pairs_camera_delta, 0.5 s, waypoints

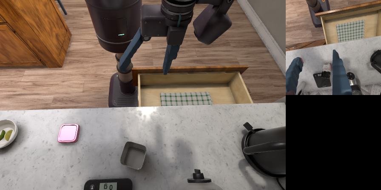R 65 -85 443, -1 47 88, 100 -3 3, 116. Camera 1518, 1 -47 -88

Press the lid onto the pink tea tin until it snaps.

position x=-18 y=+9 z=+6 rotation rx=-2.5 ry=+0.5 rz=-0.3
